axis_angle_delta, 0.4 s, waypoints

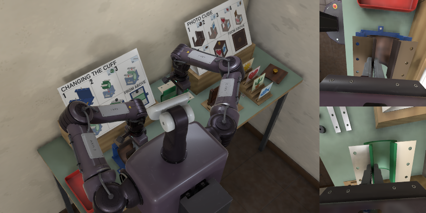R 538 -437 157, 0 0 -100, 100 -3 0, 6. L 393 -80 162, 0 0 -100, 100 5 0, 6. Base. Camera -400 411 1572, 50 -39 -77, -59 -80 2

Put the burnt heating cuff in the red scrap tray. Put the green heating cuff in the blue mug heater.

right position: -4.8 1.4 4.8; gripper: 0.1
left position: -0.2 5.0 1.9; rotation: 0.21 -0.89 0.41 0.2; gripper: 0.0
base: 0.0 0.0 0.0
